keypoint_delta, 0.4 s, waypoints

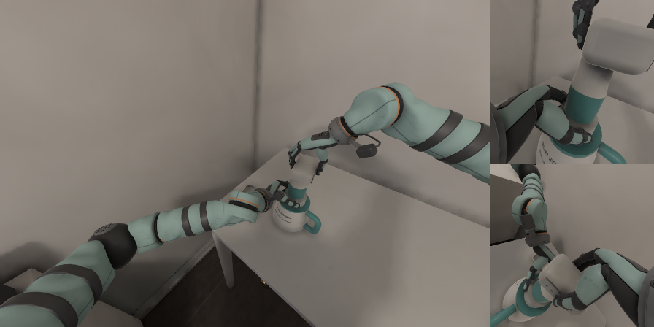R 162 286 341, 1 100 0, -87 1 49, 51, tips 12 7 104, 18 71 106, 3 71 105. L 153 404 342, 87 50 0, 0 0 -100, 60, tips 13 -6 105, 20 -79 107, 5 -79 105. Base. Head 0 26. Camera 521, 0 62 78, 100 0 0

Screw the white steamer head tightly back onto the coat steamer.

R496502500473499488529499509t504547483i499471494m500484496 L498499500499502515499502487t504455486i498518501m499527494 B500500500
